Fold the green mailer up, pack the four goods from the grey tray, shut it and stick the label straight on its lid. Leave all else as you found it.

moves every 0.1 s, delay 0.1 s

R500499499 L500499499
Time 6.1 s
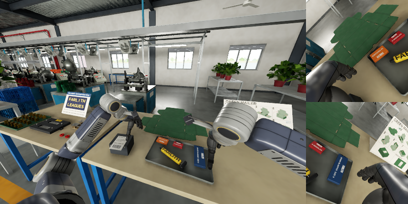C520 R559581326500600500550500587096t515488623i521606624m504606625r487607622l472604602e608548257 L477588368500600500450500413096t515512623i521394624m504394625r487393622l472396602e414588315 E530520

R500497499 L500497499
R500492498e500493500 L500491498e501492501
R501484498e501485500 L501484498e501484500
R501478498e500479500 L501477498e501478500
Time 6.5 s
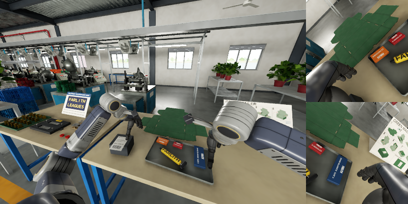C520 R559580326500600500550500587096t515488623i521606624m504606625r487607622l472604602e608548257 L477587368500600500450500413096t515512623i521394624m504394625r487393622l472396602e414587315 E530520

R500474498e499477500 L500473498e501475502
R500476499e499479500 L500475499e501477502
R500479499e500481501 L500479499e501480501
R501479499e500480500 L501479499e501480500
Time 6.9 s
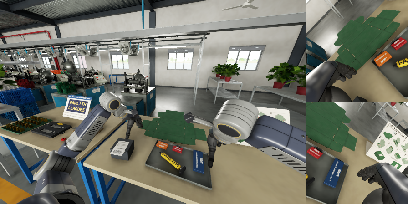C520 R559579326500600500550500587096t515488623i521606624m504606625r487607622l472604602e608549258 L477586368500600500450500413096t515512623i521394624m504394625r487393622l472396602e414587316 E530520

R501478498e500480500 L501478499e501479501
R501479498e500481500 L501479498e501480501
R500481498e500482500 L500480498e501481500
R500481499e500481500 L500480498e501481500
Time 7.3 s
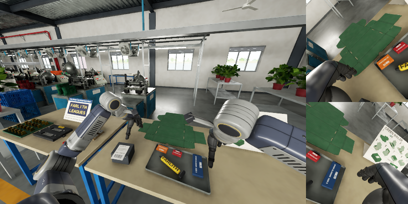C520 R559579326500600500550500587096t515488623i521606624m504606625r487607622l472604602e608549257 L477586368500600500450500413096t515512623i521394624m504394625r487393622l472396602e414587316 E530520

R500483499e501482500 L500483499e500483499
R500489498e501487500 L500489499e500488498
hold
hold
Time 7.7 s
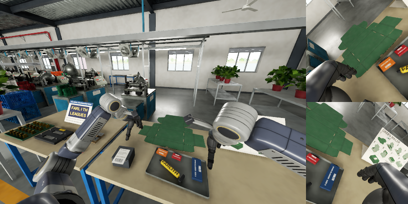C520 R559581326500600500550500587096t515488623i521606624m504606625r487607622l472604602e608549258 L477588368500600500450500413096t515512623i521394624m504394625r487393622l472396602e414588315 E530520

hold
hold
hold
E493507
E470530
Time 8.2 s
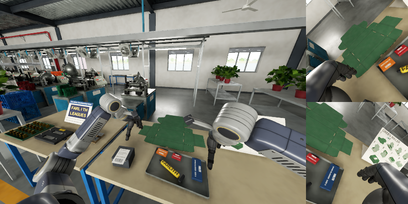C520 R559581326500600500550500587096t515488623i521606624m504606625r487607622l472604602e608548257 L477588368500600500450500413096t515512623i521394624m504394625r487393622l472396602e414588315 E530520

E439561
E412588
E401599
E411588
